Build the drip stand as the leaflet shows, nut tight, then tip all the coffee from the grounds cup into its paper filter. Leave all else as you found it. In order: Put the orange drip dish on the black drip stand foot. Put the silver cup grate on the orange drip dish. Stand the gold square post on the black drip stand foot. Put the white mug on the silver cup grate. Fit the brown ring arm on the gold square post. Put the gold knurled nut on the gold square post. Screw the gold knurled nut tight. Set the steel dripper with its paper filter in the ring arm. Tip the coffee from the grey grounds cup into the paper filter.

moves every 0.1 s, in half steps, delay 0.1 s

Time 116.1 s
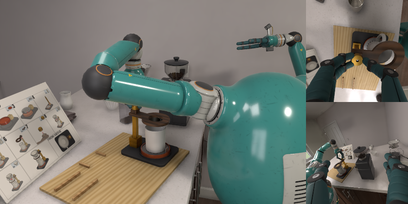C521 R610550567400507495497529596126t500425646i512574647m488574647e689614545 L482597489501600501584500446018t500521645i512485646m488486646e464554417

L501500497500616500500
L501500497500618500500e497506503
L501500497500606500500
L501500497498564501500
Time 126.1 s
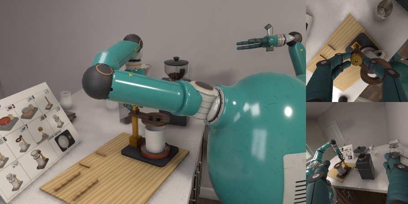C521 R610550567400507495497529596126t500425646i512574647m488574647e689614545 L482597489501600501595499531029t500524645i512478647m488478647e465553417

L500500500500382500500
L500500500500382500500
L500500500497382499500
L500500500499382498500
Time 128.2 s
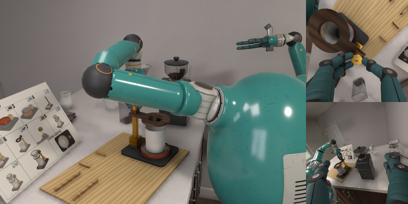C521 R610550567400507495497529596126t500425646i512574647m488574647e689614545 L482597489501600500400501492018t500519645i512484646m488485646e465553418

L502500499500612500500t500486495i500510497m500509497
L502500499500614500500t500488496i500509498m500507498
L500500500500614500500t500486495i500510497m500508497
L500500500500614500500t500485494i500511496m500510497
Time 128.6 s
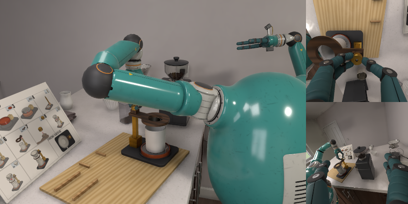C521 R610550567400507495497529596126t500425646i512574647m488574647e689614545 L482597489501600500423500564018t500519645i512484646m488485646e465553417

L500500500501616502500t500484494i500512495m500510496
L500500500502610499500
L500500500500592500500
L500500500500574500500t500489496i500508497m500506498e496508501
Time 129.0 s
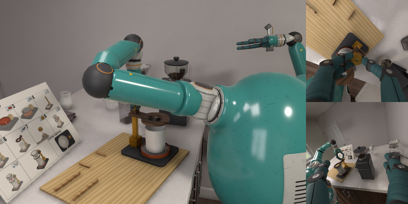C521 R610550567400507495497529596126t500425646i512574647m488574647e689614545 L482597489501600501497499600017t500519645i512484646m488485646e465552417

L500500500500566500500
L500500500502566499500
L500500500500564500500m500507498
L500500500500564500500
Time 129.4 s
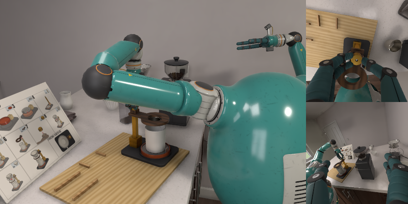C521 R610550567400507495497529596126t500425646i512574647m488574647e689614545 L482597489501600501548499588018t500519645i512484646m488485646e464553417

L500500500500564500500
L500500500502564499500
L500500500502564499500
L500500500500564500500
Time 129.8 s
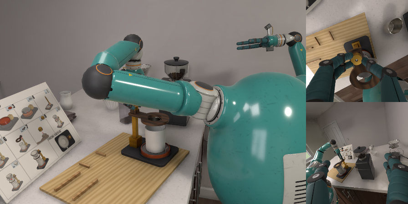C521 R610550567400507495497529596126t500425646i512574647m488574647e689614545 L482597489501600501583499556018t500519645i512483646m488485646e465553417

L501500502500564500500
L501500502500564500500i500510497m500508497
L502500499502564499500t500487495i500511496m500509497
L502500499502566499500t500485494i500512496m500510496
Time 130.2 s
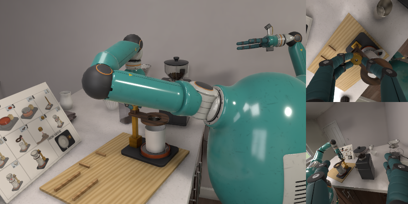C521 R610550567400507495497529596126t500425646i512574647m488574647e689614545 L482597489501600501599499511018t500519645i512483646m488485646e465553417

L501500502500566500500i500513495
L501500502500560500500m500510496
L500500500500482500500t500485494i500514495m500508497
hold
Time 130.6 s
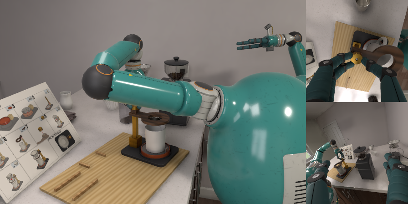C521 R610550567400507495497529596126t500425646i512574647m488574647e689614545 L482597488501600501595500469016t500518645i512482646m488487645e465553417

hold
L501500502500500500500i500515494m500505498
hold
L501500502500502500500t500481492i500519493m500508497
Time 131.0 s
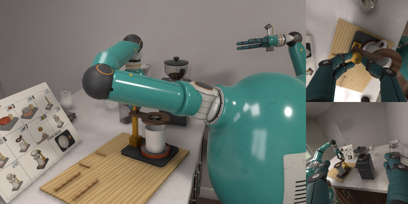C521 R610550567400507495497529596126t500425646i512574647m488574647e689614545 L482597488501600501598500482016t500518645i512482646m488488645e465553416

L501500502500510500500t500479490i500521492m500510496
L501500502500516500500m500511496
L501500502500520500500i500522491m500510496
L501500502500522500500
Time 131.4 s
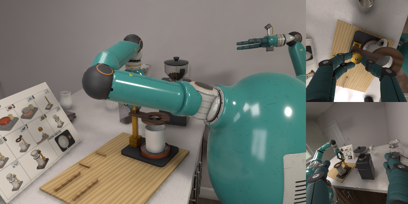C521 R610550567400507495497529596126t500425646i512574647m488574647e689614545 L482597488500600501597500474014t500517645i512482647m488489645e465553416

L501500502500522500500
L501500504500518500500
L503500503500512500500
Lm500507497
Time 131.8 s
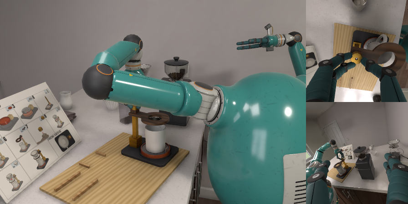C521 R610550567400507495497529596126t500425646i512574647m488574647e689614545 L482597488500600501592500461014t500517644i512482647m488490644e465553416

hold
hold
L501500504499508498500
L501500502499514498500
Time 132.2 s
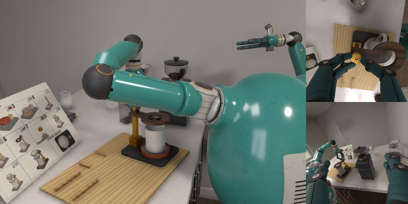C521 R610550567400507495497529596126t500425646i512574647m488574647e689614545 L482597488500600501591500459014t500517644i512482647m488490644e465553416

L503500501500518500500
L503500501500518500500
Li500524490m500506498
hold
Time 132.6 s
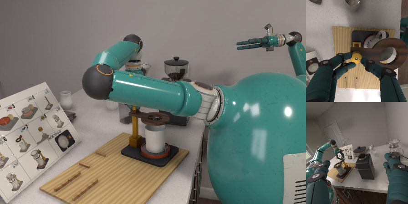C521 R610550567400507495497529596126t500425646i512574647m488574647e689614545 L482597488500600501586500449014t500517644i512481647m488490644e465553416

hold
L501500502500500500500
hold
hold
hold
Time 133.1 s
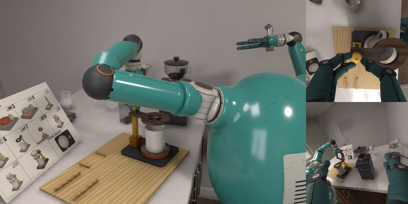C521 R610550567400507495497529596126t500425646i512574647m488574647e689614545 L482597488500600501586500450013t500517644i512481647m488490644e465553416

Lt500488495i500515495m500503499
Lt500498499i500503499m500501500
Lt500501500i500499500m500499500
Lt500502500i500498500m500497500
Lt500503500i500497500m500496500
Lt500505500i500496500m500491501
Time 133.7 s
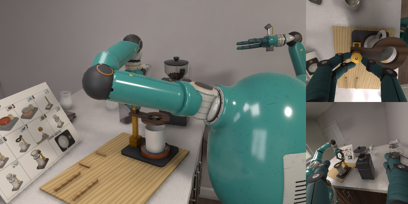C521 R610550567400507495497529596126t500425646i512574647m488574647e689614545 L482597488500600501586500449018t500519645i512479647m488489645e465553416

Lm500488502
L501500502t500503501i500498500m500486502
Li500500499m500492501
Lt500501501i500501500m500497501
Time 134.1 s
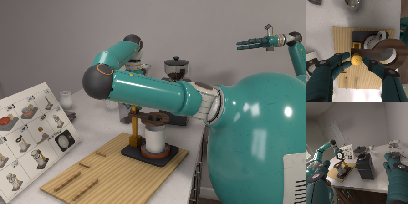C521 R610550567400507495497529596126t500425646i512574647m488574647e689614545 L482597488500600501586500449030t500524645i512476647m488477646e465553416

L499494498t500503500i500498500m500498500
L500482500500502500500t500503500i500498500
L501466504502502499500
L504448511506498498500
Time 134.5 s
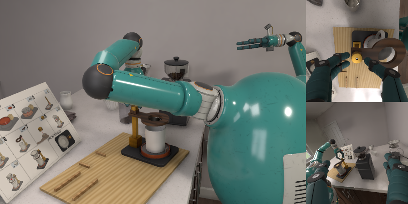C521 R610550567400507495497529596126t500425646i512574647m488574647e689614545 L482594488500600501586500448034t500526645i512475647m488475646e465553416

L507434523511494496500
L512428542521486494500
L517428560531480492500
L519430570537478490500
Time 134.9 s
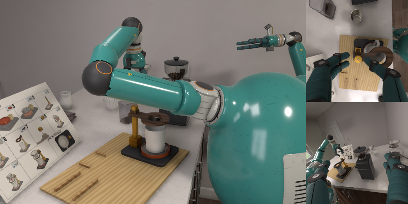C521 R610550567400507495497529596126t500425646i512574647m488574647e689614545 L484580495503599514589503455035t500527645i512474647m488474646e464552420

L520428572539478489500
L520428572539478489500
L521430571539478489500
L521430571539478489500
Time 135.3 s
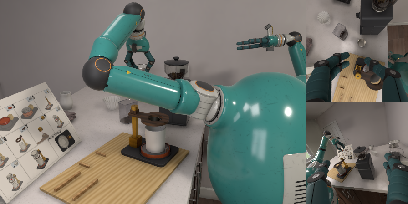C521 R610550567400507495497529596126t500425646i512574647m488574647e689614545 L488564511507591542596506472035t500527645i512474647m488474646e463550426

L521430571539478489500
L521430571539478489500
L519436566535480491500
L516450552529484493500
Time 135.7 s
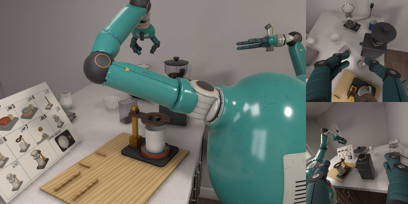C521 R610550567400507495497529596126t500425646i512574647m488574647e689614545 L493548527504575566599503490035t500527645i512474647m488474646e462548434

L511468534519490495500
L504484516
L499496503502498499500
hold
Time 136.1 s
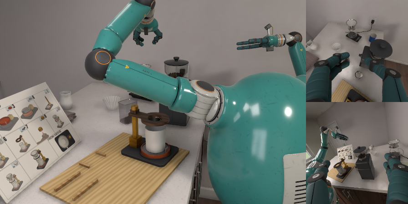C521 R610550567400507495497529596126t500425646i512574647m488574647e689614545 L495542534502567574600501496035t500527645i512474647m488474646e462546439

hold
B500500502
B501498510
L500500500 B503496522
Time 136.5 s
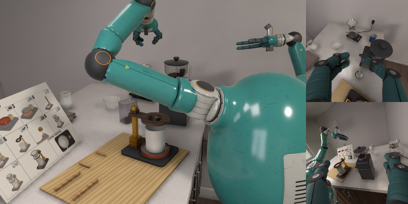C521 R609550567400507494496529596126t500425646i512574647m488574647e689614545 L494542533502567574600501497035t500527645i512474647m488474646e462546438

B504494536
B506492547
B507490557
B508489565
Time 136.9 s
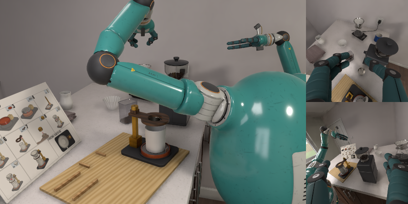C521 R598550571402507482485529594126t500425646i512574647m488574647e681614557 L488542524493567574600501509035t500527645i512474647m488474646e466546428

B509489571
B509488574
B509488574
B509488573
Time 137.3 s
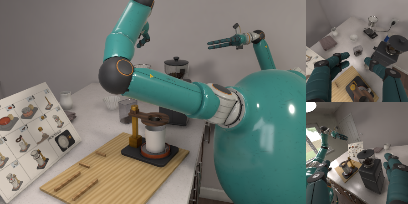C521 R577550575408507461465529589126t500425646i512574647m488574647e662614578 L479542505477567571595501530035t500527645i512474647m488474646e478546407

B509489569
B508490562
B506491553
B505493542
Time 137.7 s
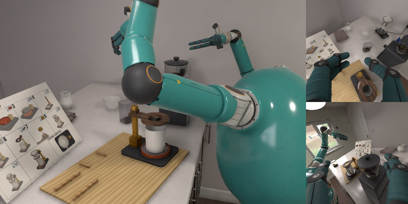C521 R556550574418507444448529580126t500425646i512574647m488574647e638614595 L475542486463567565587501549035t500527645i512474647m488474646e495546389

B503495531
B502497518
hold
hold
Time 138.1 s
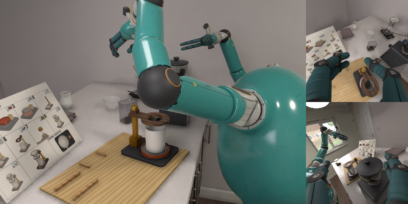C521 R549550572422507437441529576126t500425646i512574647m488574647e626614601 L475542478458567561583501556035t500527645i512474647m488474646e504546381

hold
hold
hold
R491508514501506497500t500502500i500498500m500498500
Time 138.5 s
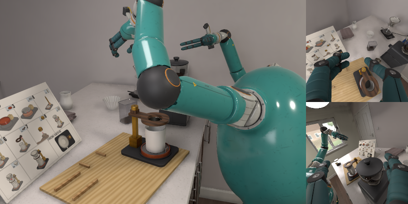C521 R549550572422507437442529576126t500425646i512574647m488574647e626614601 L475542478458567561583501556035t500527645i512474647m488474646e503546382

R480518531505514496500t500503501i500498501m500498501
R469530553508522493500t500510504i500492503m500492503
R460538567509528490500t500502501i500498501m500498501
R456542573511530489500t500508502i500494501m500494501
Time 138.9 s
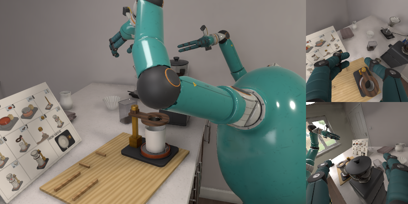C521 R544555581416512448453528583122t500431648i512570648m488570648e628613601 L475542478458567561583501556035t500527645i512474647m488474646e503546382

R454542576511532489500t500512502i500490502m500490502
R454542574511532489500t500516503i500488503m500488503
R454542574511532489500t500495498i500503499m500503499
R454542574510532487500t500487496i500509497m500509497
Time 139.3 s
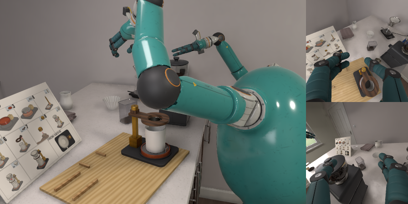C521 R533564598407523470475524594100t500443650i512560650m488560650e631611602 L475542478458567561583501556035t500527645i512474647m488474646e503546382

R454542574508532488500
R454542574509532490500e486492501
R454542574511532489500t500498499e479494502
R451542573511532489500i500501499m500501499e475492503
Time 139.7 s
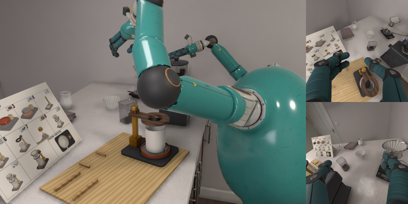C521 R523574615406532494500519598124t500429646i512570647m488570647e630608603 L475542478458567561583501556035t500527645i512474647m488474646e504546381

R451542573511532489500e469492503
R451540573511534489500e463490499
R451542573511534489500e458492497
R451540573511532489500e451492496
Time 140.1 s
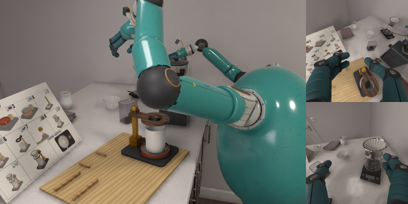C521 R513583632410540519525510596125t500428646i512570647m488570647e623606603 L475542478458567561583501556035t500527645i512474647m488474646e503546382

R452544570511530489500
R462530556510524492500
R471522537507518495500
R486510518
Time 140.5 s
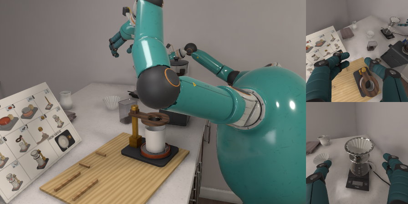C521 R504591646419544539544501590125t500428646i512570646m488570646e613605602 L475542478458567561583501556035t500527645i512474647m488474646e503546382

R495502504500504500500
hold
hold
R490508508t500504500i500495500m500495500
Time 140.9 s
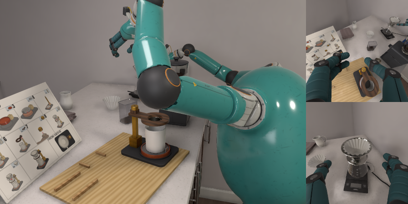C521 R503592648420544542546500589125t500428646i512570646m488570646e610604602 L475542478458567561583501556035t500527645i512474647m488474646e503546382

R482516515t500505500
R476518516t500505500i500495500m500495500
R475518512t500503500i500496500m500496500
R473518513t500503500i500497500m500497500
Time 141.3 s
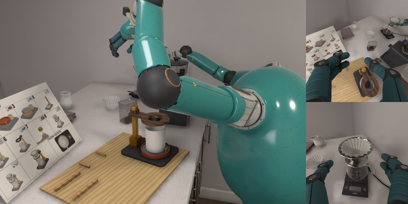C521 R499595651420544541546500589114t500433646i512565647m488565647e607604601 L475542478458567561583501556035t500527645i512474647m488474646e503546382

R470520516
R464522518t500499500
R462524519t500504501i500495501m500495501
R460526520t500501500i500498500m500498500
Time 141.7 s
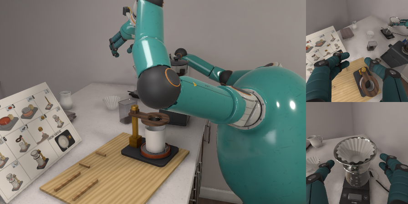C521 R492600654420544541546500589110t500435646i512562647m488562647e601603599 L475542478458567561583501556035t500527645i512474647m488474646e503546382

R464524518t500506501i500495501m500495501
R472518515t500500499i500502499m500502499
R480514510
R490508506
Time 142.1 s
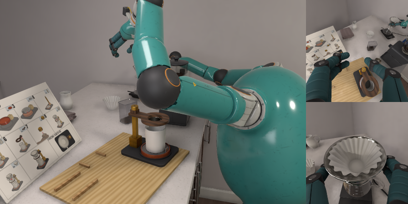C521 R485604658420544541546500589104t500439646i512560647m488560647e593600596 L475542478458567561583501556035t500527645i512474647m488474646e503546382

R496502501
Ri500501500m500501500
Rt500505500i500495500m500495500
Rt500506500i500494500m500494500
Rt500505500
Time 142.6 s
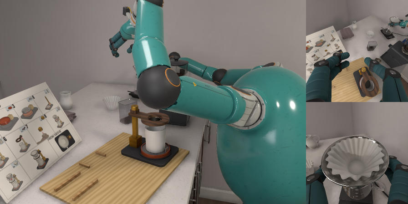C521 R484605658420544541546500589106t500438645i512561646m488561646e591600595 L475542478458567561583501556035t500527645i512474647m488474646e503546382

Ri500494500m500494500
Rt500501500i500494500m500494500
Rt500501500i500494500m500494500
Rt500503500i500494500m500494500
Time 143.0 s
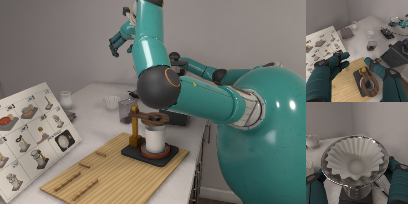C521 R484605658420544542546500589094t500443645i512554646m488554646e591600595 L475542478458567561583501556035t500527645i512474647m488474646e503546382

Rt500504500i500494500m500494500
Rt500504500i500494500m500494500
Rt500504500i500494500m500494500
Rt500499500i500499500m500494500
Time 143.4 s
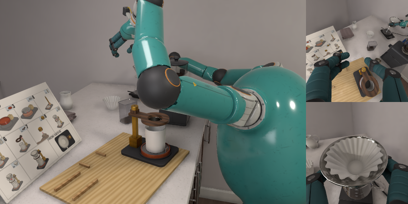C521 R484605658420544542546500589084t500446645i512548646m488547646e591600595 L475542478458567561583501556035t500527645i512474647m488474646e503546382

Rm500494500
Rm500495500
Rm500495500
Rm500495500
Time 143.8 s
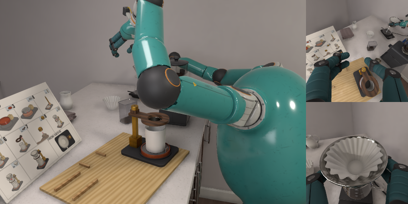C521 R484605658420544542546500589082t500445645i512548646m488541646e591600595 L475542478458567561583501556035t500527645i512474647m488474646e503546382

Rm500495500
Rm500495500
Rt500508500i500497500m500499500
Rt500515500i500492500m500495499
Rt500520500i500488500m500491499
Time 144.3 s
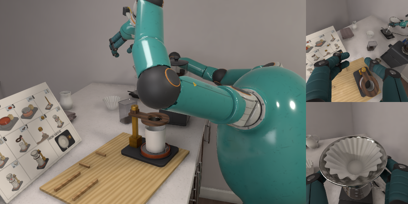C521 R484605658420544542546500589080t500445645i512547646m488536646e591600595 L475542478458567561583501556035t500527645i512474647m488474646e503546382

Rt500519499i500485500m500487498
Rt500518499i500483499m500485498
hold
hold
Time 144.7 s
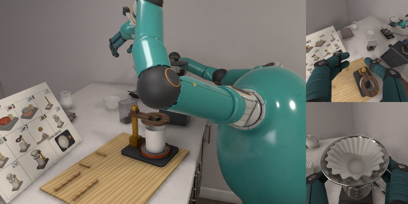C521 R484605658420544542546500589075t500450645i512548646m488537646e591600595 L475542478458567561583501556035t500527645i512474647m488474646e503546382

R500484500
R502468499
R513450489
R525442475500498500500e522496513
